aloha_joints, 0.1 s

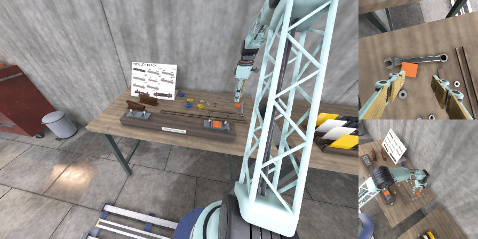R joints 37 39 85 -7 58 -70, 681 -538 103, -10 -6 -99, -60 80 1, 74. Torso joints 10. Base. Head -20 42. Camera 59 181 597, 70 -25 -66, -34 -94 0
[0.647, 0.679, 1.490, -0.129, 1.017, -1.225, 0.42, 0.010, 0.000, 0.000, 0.000, -0.344, 0.727]

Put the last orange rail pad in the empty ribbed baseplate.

[0.650, 0.724, 1.454, -0.160, 0.984, -1.185, 0.42, 0.010, 0.000, 0.000, 0.000, -0.343, 0.727]
